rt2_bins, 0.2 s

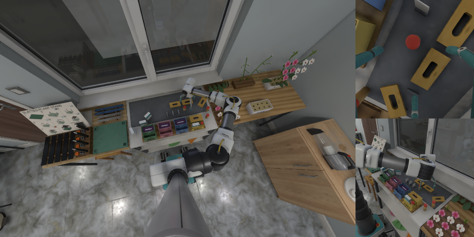R 588 -255 842, -8 0 -100, 100 0 -8, 146, tips 0 -79 200, 68 40 200, -69 40 200. Base. Camera 38 -21 1929, 35 -8 -93, -22 -97 0

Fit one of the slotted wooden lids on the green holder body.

0 130 127 123 128 128 128 42 128 128 128 128 128 128 128 128 128 128 128 128
